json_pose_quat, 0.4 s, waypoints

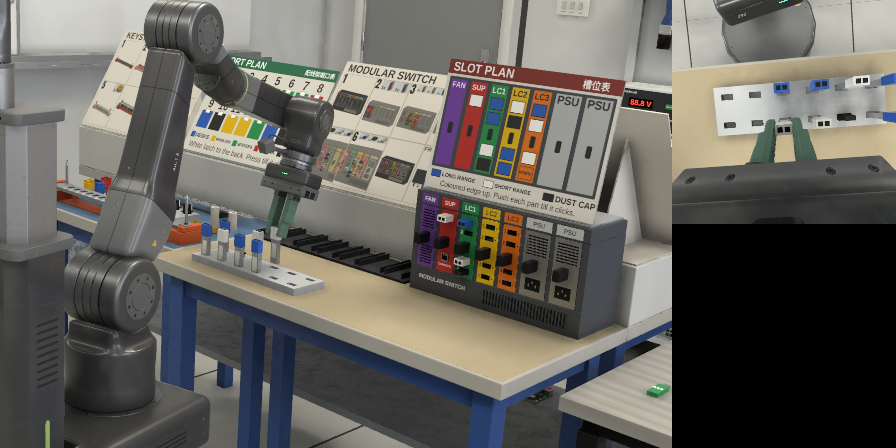R 488 -31 89, -33 7 -94, 21 98 0, 18. Base. Camera -1108 -1046 574, 85 47 -24, 50 -86 7
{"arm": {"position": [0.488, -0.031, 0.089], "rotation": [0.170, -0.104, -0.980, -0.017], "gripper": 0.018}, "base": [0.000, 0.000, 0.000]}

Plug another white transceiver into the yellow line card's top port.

{"arm": {"position": [0.482, -0.074, 0.115], "rotation": [0.080, -0.106, -0.991, -0.007], "gripper": 0.000}}
